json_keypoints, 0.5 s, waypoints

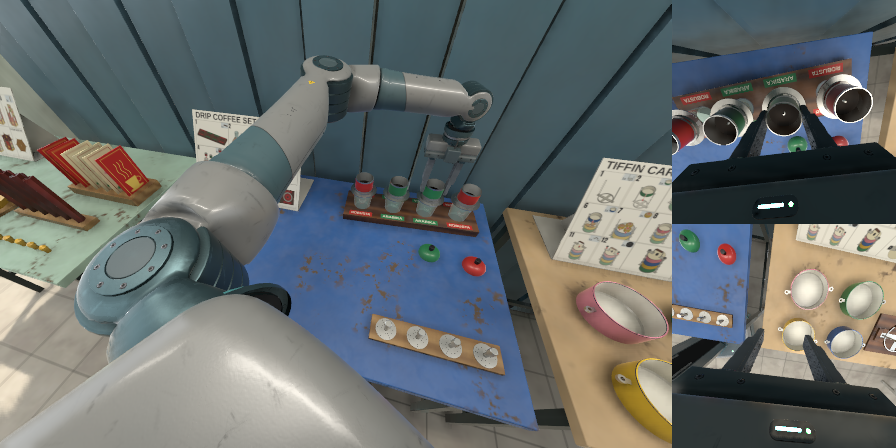R 623 -289 317, 0 0 -100, 52 -85 0, 71. L 726 219 131, 0 0 -100, 50 -86 0, 57. Base. Head 44 49. Camera 113 54 595, 47 46 -75, 70 -72 0
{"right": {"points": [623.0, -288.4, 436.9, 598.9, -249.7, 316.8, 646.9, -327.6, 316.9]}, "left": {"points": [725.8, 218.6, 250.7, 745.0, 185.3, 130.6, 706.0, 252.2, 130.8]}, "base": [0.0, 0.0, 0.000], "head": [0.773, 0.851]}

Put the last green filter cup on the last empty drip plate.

{"right": {"points": [622.6, -288.6, 437.0, 598.6, -249.8, 316.9, 646.6, -327.7, 317.0]}, "left": {"points": [725.5, 218.7, 245.8, 748.3, 179.5, 125.7, 702.2, 258.5, 126.0]}}
